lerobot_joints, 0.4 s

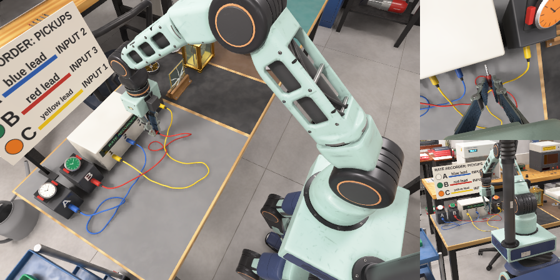R joints 3 44 3 85 -3 52 2, 595 -9 60, -1 0 -100, -2 -100 1, 12. Torso joints 372. Base. Camera 171 332 745, 29 -47 -83, -87 -48 -3
{"j1.pos": 2.8, "j2.pos": 43.7, "j3.pos": 3.0, "j4.pos": 85.1, "j5.pos": -3.0, "j6.pos": 52.0, "j7.pos": 2.3, "grip.pos": 9, "t1.pos": 371.6, "forward.pos": 0.0, "left.pos": 0.0, "turn_left.pos": 0.0}

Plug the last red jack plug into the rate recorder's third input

{"j1.pos": 2.9, "j2.pos": 44.8, "j3.pos": 3.0, "j4.pos": 83.6, "j5.pos": -3.1, "j6.pos": 51.9, "j7.pos": 2.0, "grip.pos": 0, "t1.pos": 371.6, "forward.pos": 0.0, "left.pos": 0.0, "turn_left.pos": 0.0}
